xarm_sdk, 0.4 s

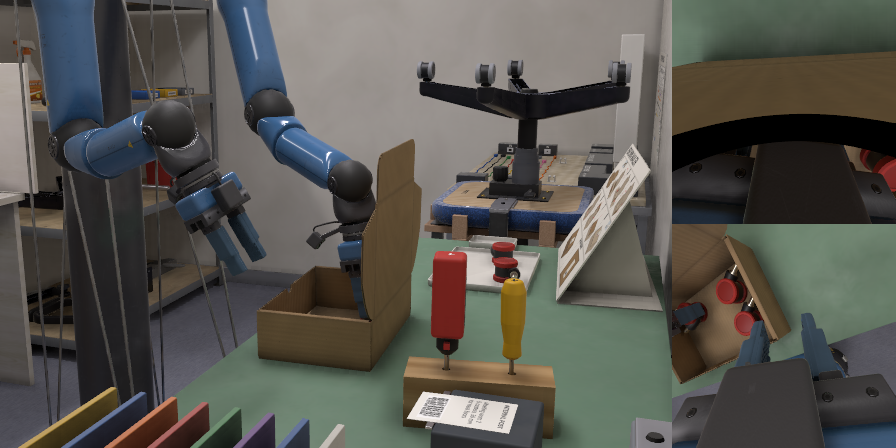R 494 -245 179, 42 23 -88, -1 -97 -26, 35. L 548 32 40, 23 1 -97, 6 -100 0, 49. Base. Camera 1255 -1111 486, -56 80 -22, 82 57 0
right.set_servo_cartesian([494.4, -244.5, 179.3, -163.6, -24.1, -7.5])
right.set_gripper_position(316)
left.set_servo_cartesian([547.7, 31.6, 40.4, 179.8, -13.1, 3.5])
left.set_gripper_position(441)
base.move(0.0, 0.0, 0.0)

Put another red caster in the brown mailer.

right.set_servo_cartesian([494.3, -244.3, 179.5, -163.6, -24.1, -7.5])
left.set_servo_cartesian([547.1, 32.1, 40.6, 179.8, -13.1, 3.5])
left.set_gripper_position(558)
